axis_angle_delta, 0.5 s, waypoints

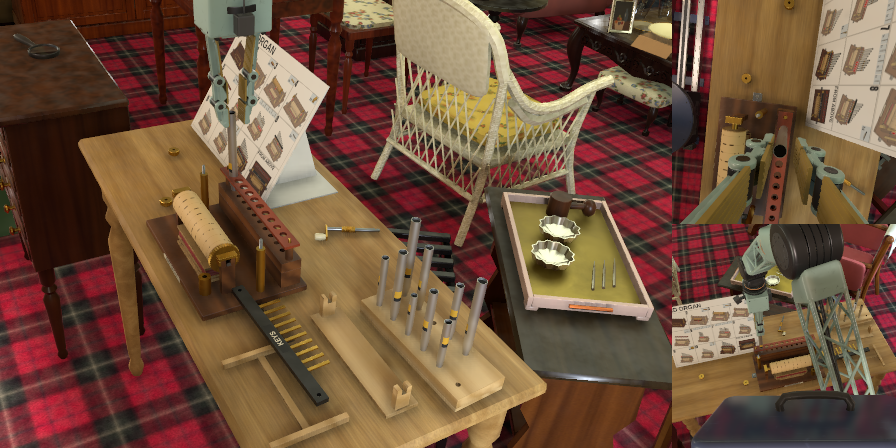R 787 151 1027, 0 0 -100, 100 -1 0, 28. Camera 295 -1013 1648, 44 69 -57, 86 -50 7

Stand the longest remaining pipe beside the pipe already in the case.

position: 1.2 -2.9 7.1; rotation: 0.01 -0.11 0.99 2.5
